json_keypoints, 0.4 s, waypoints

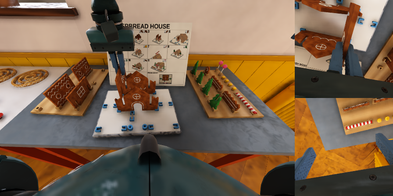R 352 -392 287, -1 1 -100, 100 0 -1, 110. L 405 98 178, 1 0 -100, -6 100 0, 7. Base. Head 1 47. Camera 109 1 358, 69 1 -73, 1 -100 0
{"right": {"points": [352.9, -392.9, 407.2, 286.7, -392.3, 287.8, 416.7, -392.0, 286.6]}, "left": {"points": [404.0, 97.6, 297.9, 404.6, 111.1, 177.9, 406.2, 84.5, 177.9]}, "base": [0.0, 0.0, 0.000], "head": [0.015, 0.814]}

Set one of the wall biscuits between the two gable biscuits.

{"right": {"points": [352.9, -392.9, 407.4, 286.7, -392.3, 288.0, 416.7, -392.0, 286.7]}, "left": {"points": [406.9, 98.5, 288.3, 405.8, 112.1, 168.4, 407.4, 85.1, 168.3]}, "head": [0.016, 0.813]}
